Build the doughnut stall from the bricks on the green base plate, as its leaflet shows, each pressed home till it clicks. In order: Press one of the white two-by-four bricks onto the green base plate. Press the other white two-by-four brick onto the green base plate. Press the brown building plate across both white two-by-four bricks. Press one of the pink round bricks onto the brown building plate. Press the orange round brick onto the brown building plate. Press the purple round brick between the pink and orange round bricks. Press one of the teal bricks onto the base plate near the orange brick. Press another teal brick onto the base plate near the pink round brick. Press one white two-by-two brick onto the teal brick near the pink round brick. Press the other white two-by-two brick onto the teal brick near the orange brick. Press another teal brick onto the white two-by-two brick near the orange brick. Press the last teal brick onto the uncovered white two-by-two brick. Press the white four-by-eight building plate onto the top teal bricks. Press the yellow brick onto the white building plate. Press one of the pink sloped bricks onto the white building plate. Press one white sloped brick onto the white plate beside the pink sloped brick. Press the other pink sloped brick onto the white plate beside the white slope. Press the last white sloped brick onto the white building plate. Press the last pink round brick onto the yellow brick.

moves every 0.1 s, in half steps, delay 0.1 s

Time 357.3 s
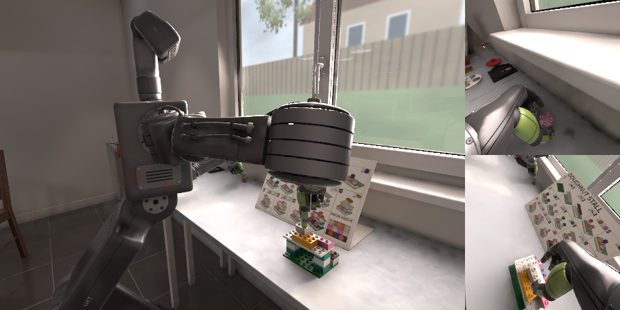C513 R547583409497600496523505597027t515517624i515576626m507543574r490540566l478539559e520512319 L510606587549586513525500403030t515484624i515422626m506456574r490460566l479461560e428585519

R498498499498538501500
R500498500498538501500
R500498500498538499500
R500498500498538499500
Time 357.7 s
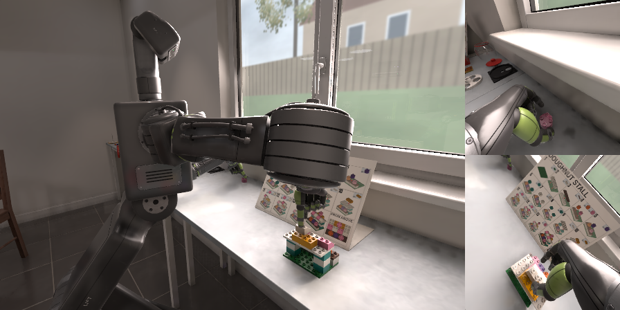C513 R547583409496600495550507587027t515517624i515576626m507543574r490540566l478539559e520512319 L510606587549586513525500403030t515484624i515422626m506456574r490460566l479461560e428584519

R498496499498538499500
R498498499498538501500
R500498500498534499500
R500498500500522500500
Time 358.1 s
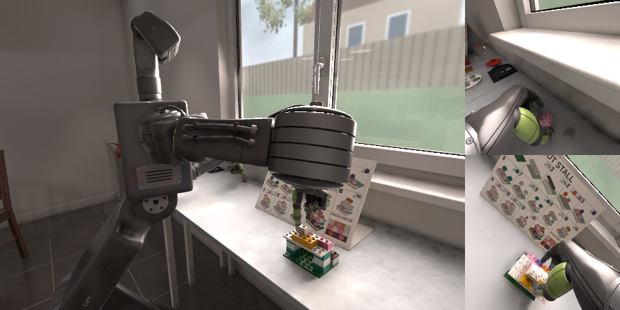C513 R547583409494600495574508567027t515517624i515576626m507543574r490540566l478539559e523513322 L510606587549586513525500403030t515484624i515422626m506456574r490460566l479461560e428584519

hold
hold
hold
R496510501498502499500
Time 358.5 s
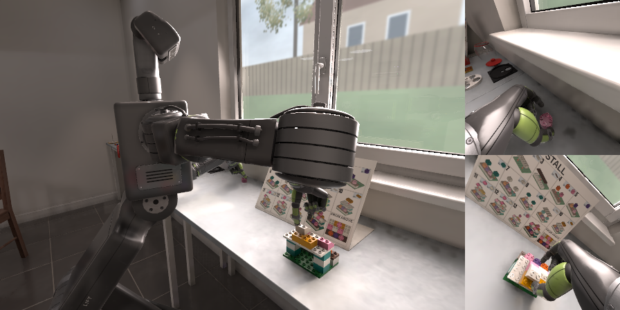C513 R547583409494600495578508562027t515517624i515576626m507543574r490540566l478539559e523514322 L510606587549586513525500403030t515484624i515422626m506456574r490460566l479461560e428584519

R495522503498506499500
R496528501e510504509
R498526499t500505500i500495500
R499518498500500500500
